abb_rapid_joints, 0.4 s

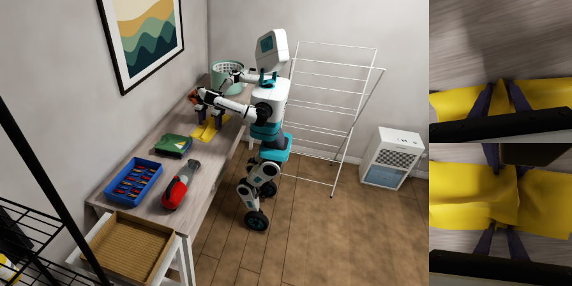R joints 89 8 -94 97 88 -86 100, 379 38 14, 0 0 -100, -19 -98 0, 34. L joints 104 4 -119 68 -65 71 51, 518 14 14, -2 0 -100, -10 -99 0, 43. Torso joints 334. Base. Camera -154 1512 1111, 28 -73 -62, -93 -36 0
T_ROB_R: MoveAbsJ [88.8,7.5,-93.7,97.2,88.3,-86.2,100.5], vmax, fine, tool0;
T_ROB_R: g_MoveTo 33.6;
T_ROB_L: MoveAbsJ [103.6,3.6,-118.6,68.1,-64.7,71.4,50.5], vmax, fine, tool0;
T_ROB_L: g_MoveTo 42.7;
Set_torso [334.3];
Set_base [0.0,0.0,0.0];

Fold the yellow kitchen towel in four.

T_ROB_R: MoveAbsJ [87.8,8.1,-94.2,97.0,88.3,-85.7,99.4], vmax, fine, tool0;
T_ROB_R: g_MoveTo 15.5;
T_ROB_L: MoveAbsJ [102.9,3.3,-118.9,68.2,-65.2,70.3,50.7], vmax, fine, tool0;
T_ROB_L: g_MoveTo 25.3;
Set_torso [333.2];
Set_base [-0.1,0.0,0.0];
